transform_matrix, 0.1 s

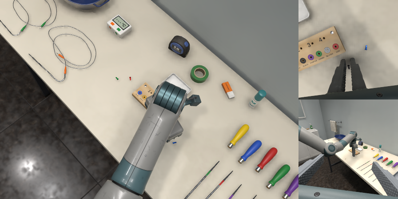R 596 -19 402, -18 95 -27, 97 13 -21, 128. L 523 630 12, -2 -1 -100, 50 -87 0, 13. Camera 440 331 934, 5 41 -91, 100 2 7
right matrix: 0.168 0.969 -0.182 0.596 0.300 0.126 0.946 -0.019 0.939 -0.214 -0.269 0.402; gripper: 0.128
left matrix: 0.866 0.499 -0.019 0.523 0.499 -0.866 -0.011 0.630 -0.022 0.000 -1.000 0.012; gripper: 0.013

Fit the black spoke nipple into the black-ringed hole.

right matrix: 0.168 0.969 -0.183 0.596 0.300 0.126 0.946 -0.019 0.939 -0.213 -0.269 0.402
left matrix: 0.866 0.499 -0.023 0.523 0.499 -0.867 -0.012 0.630 -0.026 -0.001 -1.000 0.011; gripper: 0.011
